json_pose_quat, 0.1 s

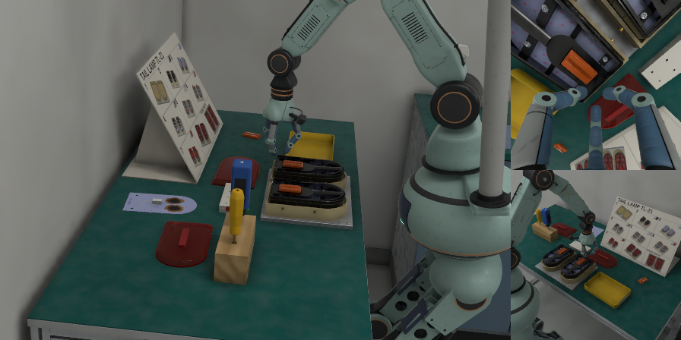R 410 -106 101, -1 0 -100, 98 22 -1, 27, tips 0 -23 146, 17 10 145, -18 10 145. Base. Camera 321 1789 871, 7 -91 -40, -99 -10 6
{"arm": {"position": [0.410, -0.106, 0.101], "rotation": [0.002, -0.626, -0.779, 0.002], "gripper": 0.027, "thumb": [0.000, -0.023, 0.146], "index": [0.017, 0.010, 0.145], "middle": [-0.018, 0.010, 0.145]}, "base": [0.000, 0.000, 0.000]}

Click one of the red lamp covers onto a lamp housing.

{"arm": {"position": [0.433, -0.120, 0.099], "rotation": [0.001, -0.512, -0.859, -0.002], "gripper": 0.036, "thumb": [0.000, -0.026, 0.147], "index": [0.022, 0.014, 0.146], "middle": [-0.023, 0.013, 0.146]}}
